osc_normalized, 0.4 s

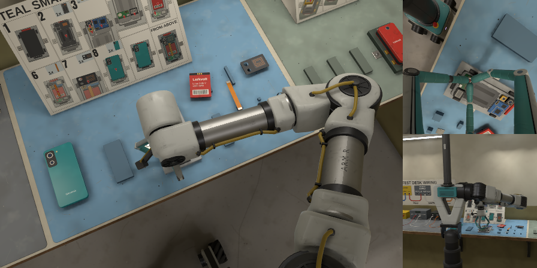R 432 -128 1, 1 1 -100, 100 -1 0, 5, tips 0 -9 166, 9 5 167, -8 4 167. Base. Camera 115 -80 993, 33 -14 -93, -42 -91 -1

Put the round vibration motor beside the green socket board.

[-0.003, -0.001, -0.006, 0.000, 0.000, 0.000, 0.95, 0.000, -0.013, 0.004, 0.018, 0.004, 0.009, -0.019, 0.006, 0.008, 0.000, 0.000, 0.000]
